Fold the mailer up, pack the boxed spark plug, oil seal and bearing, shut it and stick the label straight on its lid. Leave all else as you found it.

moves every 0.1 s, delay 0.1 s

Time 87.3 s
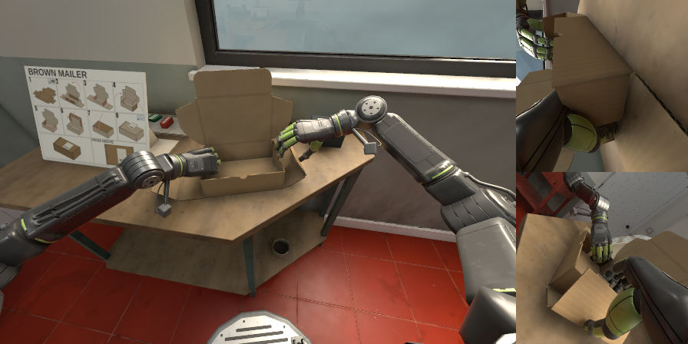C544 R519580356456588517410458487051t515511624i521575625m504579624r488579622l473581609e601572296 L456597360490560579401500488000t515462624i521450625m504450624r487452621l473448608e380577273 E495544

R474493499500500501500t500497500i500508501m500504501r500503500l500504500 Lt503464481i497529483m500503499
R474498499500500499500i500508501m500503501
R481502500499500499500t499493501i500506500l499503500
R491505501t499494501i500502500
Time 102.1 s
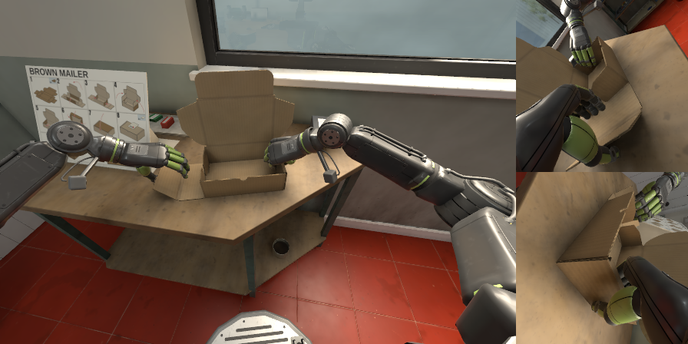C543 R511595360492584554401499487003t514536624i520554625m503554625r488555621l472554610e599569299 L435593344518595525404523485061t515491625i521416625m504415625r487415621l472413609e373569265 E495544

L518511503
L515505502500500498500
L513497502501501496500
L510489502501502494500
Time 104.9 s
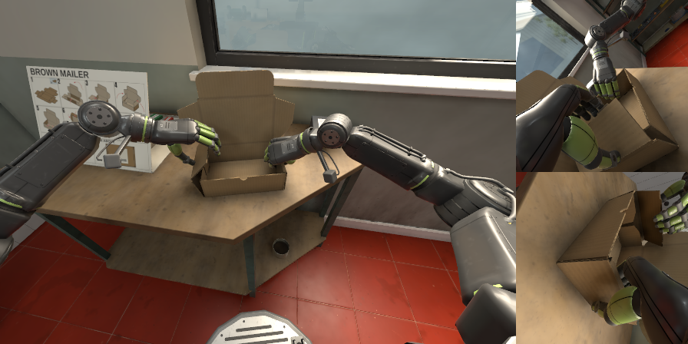C543 R511595361492584554401499487003t514536624i520553625m503554625r488555621l472554609e598569300 L460576347536589529409540490063t515496624i521418626m504419625r487418621l472415609e381569278 E495544

L472490499501499498500t500488501i500505500m500505500r500505500l500506500
L465482495503498499500t499497500l500506500
L459482491504497500500t499501500i500505500m500505500r500505500l500506500
L456486491504496500500i500505500m500504500r500504500l500504500e481491471
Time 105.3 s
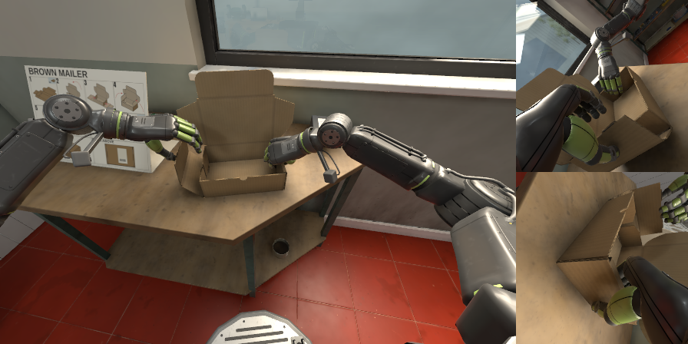C543 R511595360492584554401499487003t514536624i520553625m503554625r488555621l472554609e599569299 L447571345536588532409541489053t515491625i521422626m504423625r487422621l473421609e377568272 E495544

L454493491503497500500t501489499i500505499m500502499e483492471
L454498492503498499500t500495500i500503500m500502500r500502500e486495472
L464509494503498499500t500489500
L479521496502498498500t500492499i500504500m500503500
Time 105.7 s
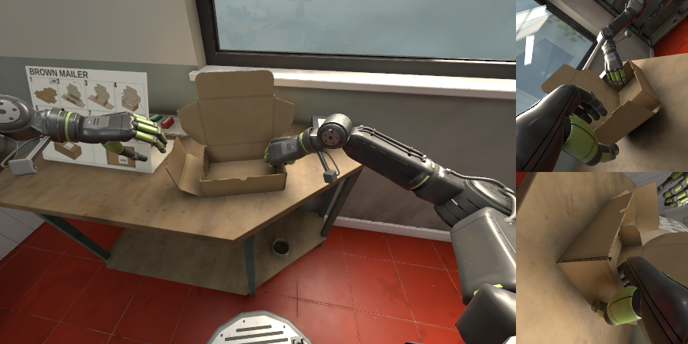C543 R511595360492584554401499487003t514536624i520553625m503554625r488555621l472554609e599569299 L427569342535585538410542488046t515488625i521427625m504426625r487426621l473424609e369565260 E495544

L496526500502499498500t502476496i500512498m500507499
L510524503502500498500t500498500i501500500m500501500
L521518504501500498500t500501500i500495500m500498500
L527512505i500492501
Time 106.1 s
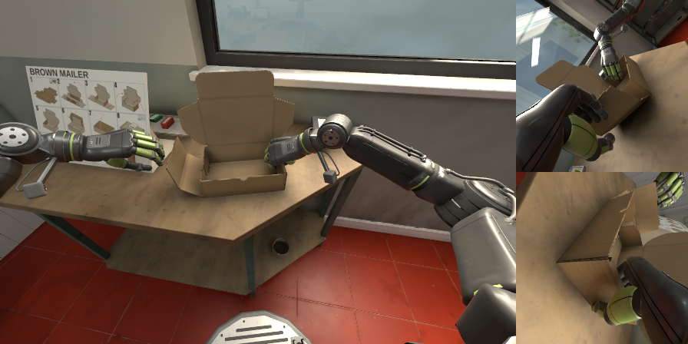C543 R511595360492584554401499487003t514536624i520553625m503554625r488555621l472554609e599569299 L427579341538583541412546488028t516475623i521433625m504430625r487426621l473424609e368569253 E495544

L530508506500501498500
L531506507500502497500
L530505509500504497500e509506518
L530502511499505497500e512506523
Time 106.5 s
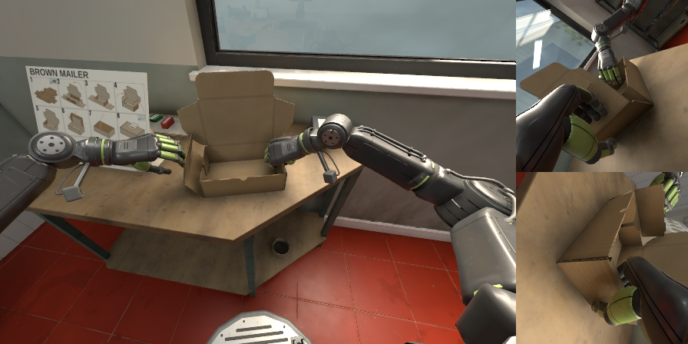C543 R511595360492584554401499487003t514536624i520553625m503554625r488555621l472554609e599569299 L440583344541582540413549490037t515480624i521427625m504427625r487426621l473424609e371573258 E495544

L529499514498506499500
L528498516497506502500
L524499516497505508500
L520504515498503515500i501494501
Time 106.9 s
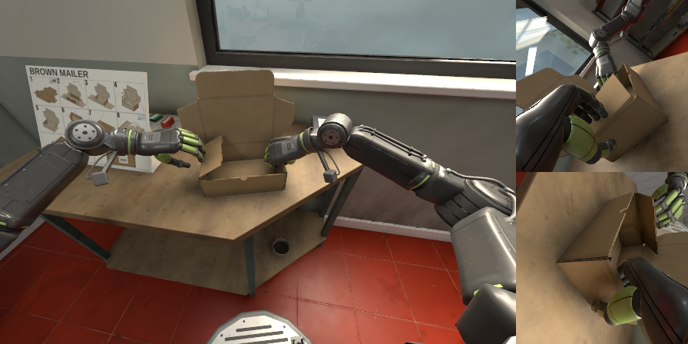C543 R512595360493584554401499488003t514536624i520553625m503554625r488555621l472554609e599569299 L452581349544583534412548496035t515480624i521431624m504427625r487426621l473424609e377574270 E495544

L515508513501499521500i501495501
L510511510504496524500t500500501i501497501
L506512507506494524500
L503513506509492522500t500502500i500499500m500498500r500498500l500498500
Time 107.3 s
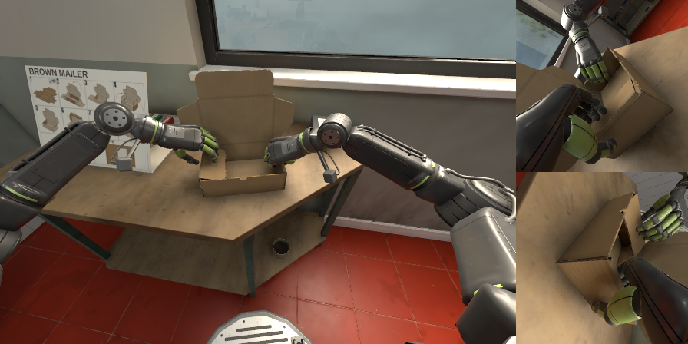C543 R511595360492584554401499487003t514536624i520553625m503554625r488555621l472554609e598569299 L457585354516592537402519495039t515480624i522424626m504427625r487426621l473424609e383568280 E495544

L501514505511491520500t500502500
L500515504513491519500
L498513503516491518500
L495512502517490517500i499502500
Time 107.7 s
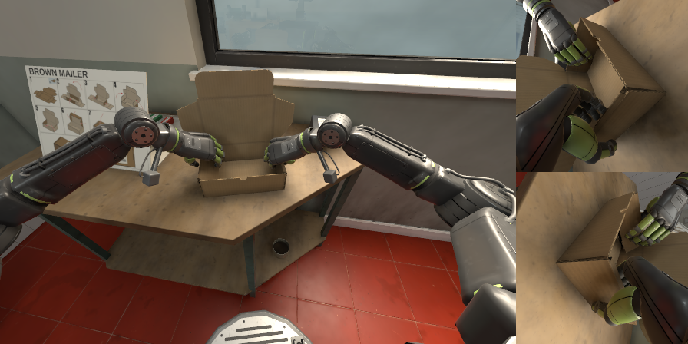C543 R511595360492584554401499487003t514536624i520553625m503554625r488555621l472554609e598569299 L456590356484584552402492483043t515482624i521422626m504425625r487424621l473422609e384563283 E495544

L495508502513493512500
L497503502506497505500i499504500e500499500
L497502502
Li500505500
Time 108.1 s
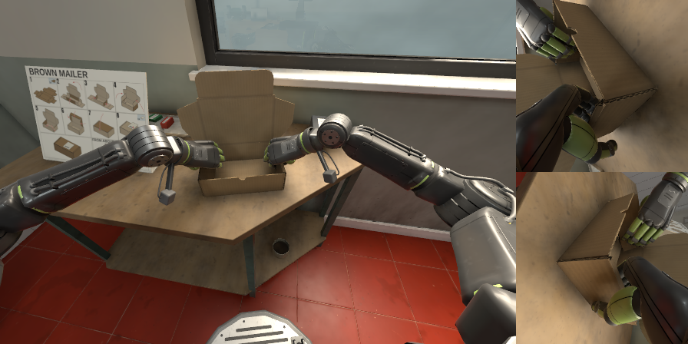C543 R511595360492584554401499487003t514536624i520554626m503554625r488555621l472554609e598569299 L455592356469572562405483473044t515482624i520421626m504425625r487424621l473422609e384564283 E495544

Li501506499
L495502502501496504500i501506499
L492504503503491510500i501507499
L492507503502488514500
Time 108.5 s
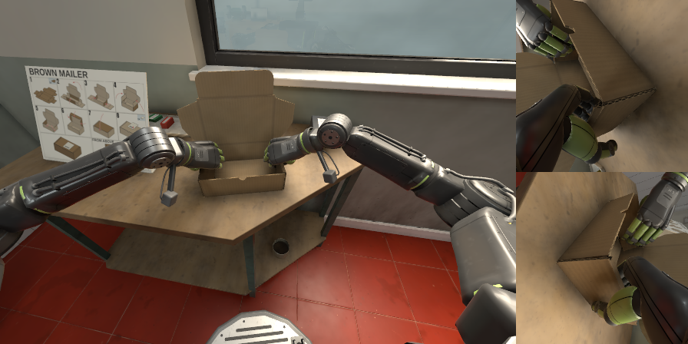C543 R511595360492584554401499487003t514536624i520554626m503554625r488555621l472554609e598569299 L454592356464570562407480469044t515482624i521421625m504424625r487424621l473422609e384563283 E495544

L493511502500487515500i500509499m500501500
L494514502500488513500t500498500i500503500r500504500l500503500
L496519502502489511500t501493499i500501500
L498520502502492508500t502491499i499500500m500501500l500503500
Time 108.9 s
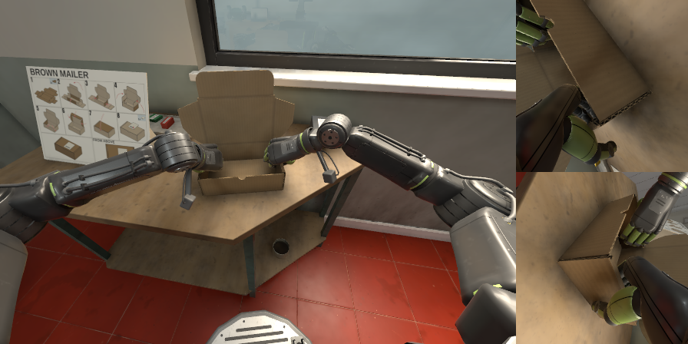C543 R511595361492584554401499487003t514536624i520554626m503554625r488555621l472554609e598569300 L452594357443560556418465454044t513483624i521425625m504424625r487425622l473424609e391563290 E495544

L497519503501495506500r500501500
L497518503
Li500502500
Rt506540479i499478489m502490495
R500511501t502520493i500489496m501495498r500498499l501499500 L498514503502497504500
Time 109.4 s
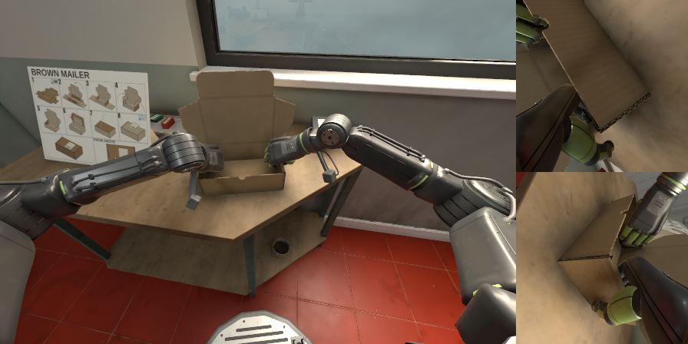C543 R511595361492584554401499488003t514536624i520554626m503554625r488555621l472554609e598570300 L452594357440559555420463452043t510481623i521423625m504423625r487424622l473425609e393563292 E495544

Rt500499500i500501500m499500500r500501500l500501500 L499509502502497503500
R501510501t500498500i500502500m499502500r500503500l500502500 L500503502502498503500
R501509501t500496500i499505500m499505500r500505500l501503500 L501497502501499502500
R501503501t501490499i500514500m500510500r500510500l500513500 L501491501500500500500t503496500
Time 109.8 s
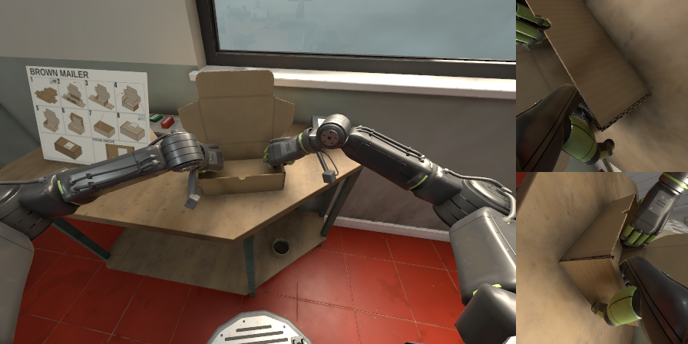C543 R511596360493585553401499487007t514534625i521555626m503555625r488556621l471555610e598570299 L452594356441560554420463453041t513479623i521423625m504423625r487425622l473425609e393562291 E495544

R501501500t501485499i500518500m501515500r500514500l500518500 L501487499499502498500t501502501i500501500m500501500r500499500l500498500
Rt501490500i501521499l500515500 L501484496497504495500t500507501i500499500m500499500r500497500l500495500
R499499498t500496500i501518499l501509499 L501483495496505493500i500500501m500500501r500498500l500497500
R499495496i501512499r500503501 L500483495495506492500t500508500i500496500m500496500r500496500l500495500
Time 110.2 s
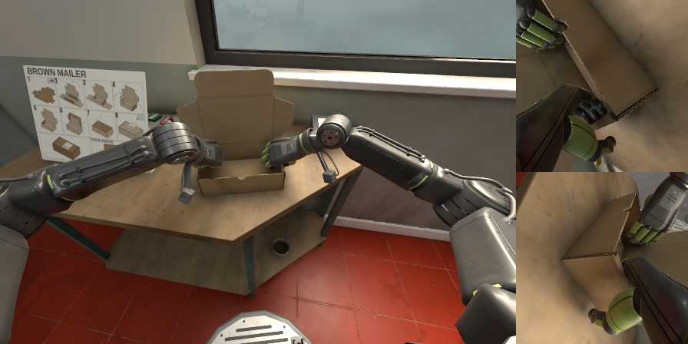C544 R511596360493585552401499488033t515521624i520569625m503569625r488569621l472571610e598570298 L453589355446564554416465458038t515478624i521425625m504424625r487424622l473424609e392560290 E495544

R500490495i501506500 L499482495493507491500t500505500m500497500
R501483491t500501500i500495501 L499479494492507489500
R502476486t500499500m500502500r500502500l500502500e507487498 L498476493492507488500t500501500i500499500e490491491
R504471483499502501500i500493501 L497476491491506487500t500506500i500495500m500495500r500494500l500497500
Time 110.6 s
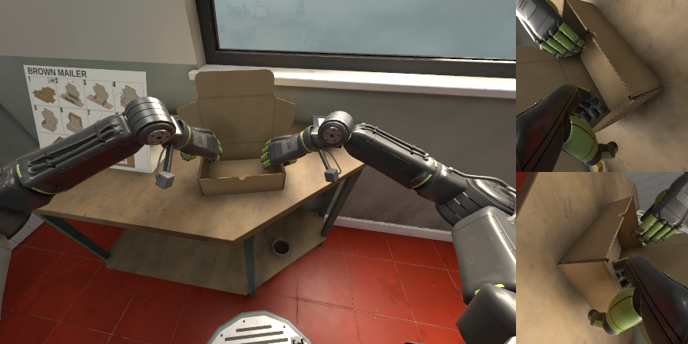C544 R511593358493585552401499488039t515522624i521580624m504571625r488572622l472574609e599568298 L453582353461576552408474470049t515485624i521421625m504421625r487421622l473419609e388558287 E495544

R506469482497505502500 L497476491491504487500
R510469483495509504500 L497480490491500488500
R514470484492514506500 L497484489492495490500l500497500
R518471485489517507500 L497487487492491492500
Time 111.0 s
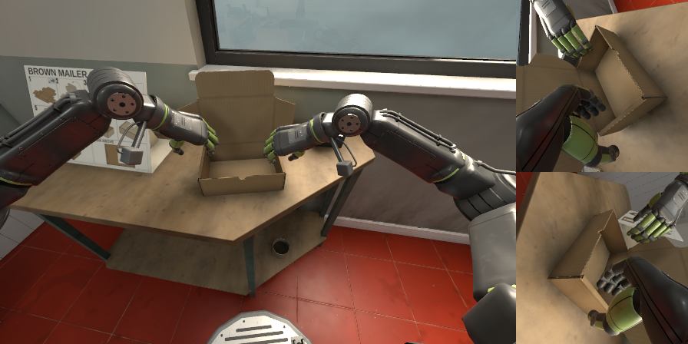C544 R514580351494587550400496495038t515521624i521573625m504573625r488574622l472576609e603562296 L453573349479588543403488478059t515490624i521416625m504416625r487415622l473416609e385555284 E495544

R520471486488519508500 L497489486492489493500
R521471486487521509500 L497490487492488493500
R521471486487521509500 L497490487492488493500
R521472487487521509500 L496490487492488494500
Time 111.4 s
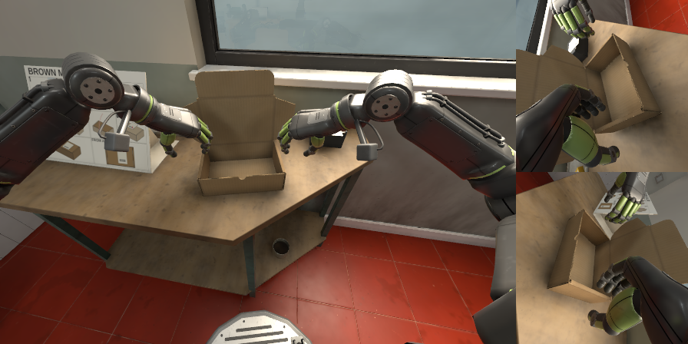C544 R523568344495594535404485525038t515521624i521573625m504573625r488574622l472576609e609557291 L452569343485594529407496464060t515491624i521416625m504416625r487415622l473413609e383554282 E495544

R521472487488521509500 L496490487492488494500
R521472486488520508500 L497490487492488493500
R521472486487520508500 L497490486492488493500
R516479490490515506500 L497493490494491495500
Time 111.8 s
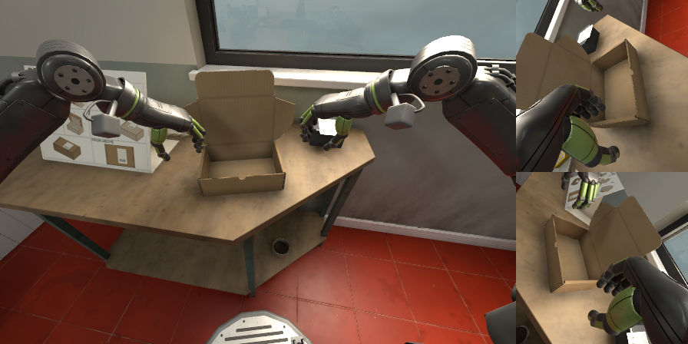C544 R532557338490598519419481556038t515521624i521573625m504573625r488574622l472576609e614552285 L450565337490598515415500448060t515491624i521416625m504416625r487415622l473413609e381552280 E495544

R507490495496507503500e504494494 L498496495497496498500
hold
hold
hold
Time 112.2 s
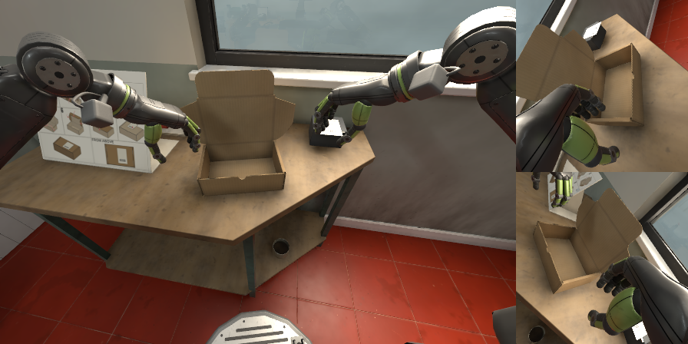C544 R536552335487598512429482568038t515521624i521573625m504573625r488574622l472576609e616549282 L450563335494599509419500441060t515491624i521416625m504416625r487415622l473413609e380551279 E495544

R500498499 L500498499
R500494499e500494500 L500494499e500493498
R500489499e500489499 L500489499e498486499
R500484498e500484500 L500484499e499483499
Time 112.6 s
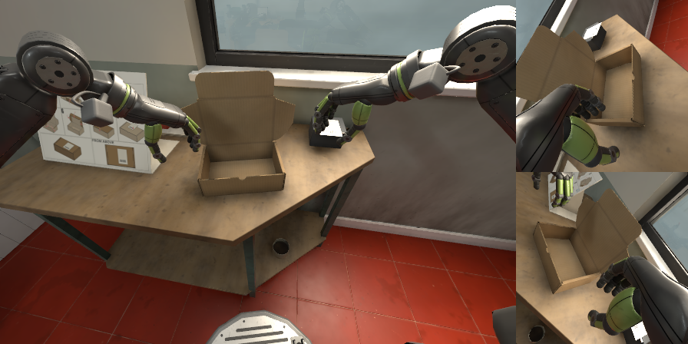C544 R536551335487598512429482568038t515521624i521573625m504573625r488574622l472576609e616549283 L450563335494599509419500441060t515491624i521416625m504416625r487415622l473413609e380551279 E495544

R500480498e500481500 L500480499e500481500
R499475499e499477501 L500475499e500478500
R500475499e498479502 L499475499e500480501
R500477499e499481502 L499478499e501481501
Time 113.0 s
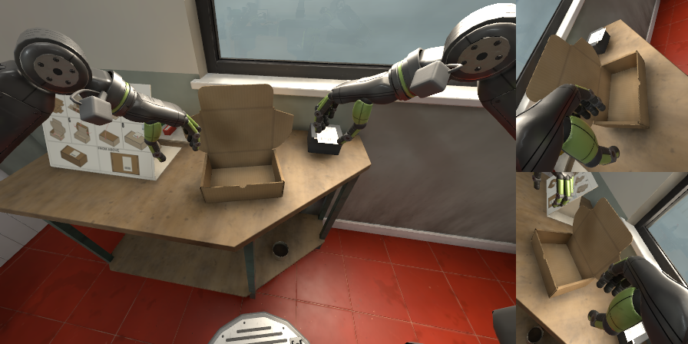C544 R536550335487598512429482568038t515521624i521573625m504573625r488574622l472576609e616549283 L450562335494599509419500441060t515491624i521416625m504416625r487415622l473413609e380551278 E495544

R499478499e499479501 L500478499e500479500
R499480499e500480500 L500480499e500480500
R500479499e500480500 L500479499e500481500
R500478499e500480500 L500478499e500480500
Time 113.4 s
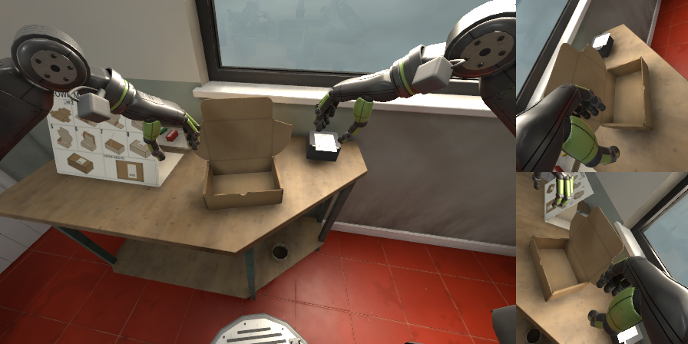C544 R536550335487598512429482568038t515521624i521573625m504573625r488574622l472576609e616549283 L450561335494599509419500441060t515491624i521416625m504416625r487415622l473413609e380551279 E495544

R500481499e500482500 L500481499e500482500
R500482499e500483500 L499482499e500483500
R500481499e500482500 L499481499e500482500
R500480498e500481500 L500481499e500481500
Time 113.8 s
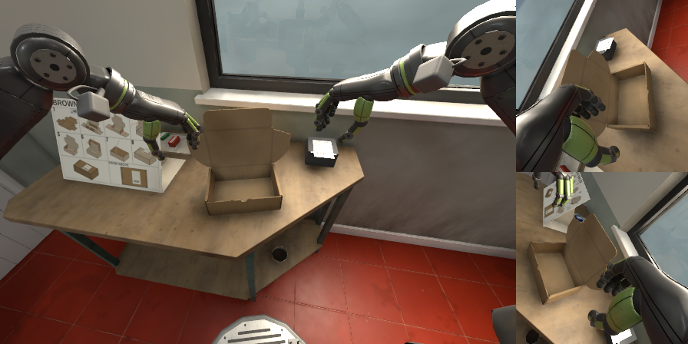C544 R536550335487598512429482568038t515521624i521573625m504573625r488574622l472576609e616549283 L450561335494599509419500441060t515491624i521416625m504416625r487415622l473413609e380551279 E495544

R499479498e500479500 L500480498e500480500
R499477499e500477500 L500476498e500478500
R500477499e500478501 L500477499e500478500
R500477499e500479501 L500477499e500478500
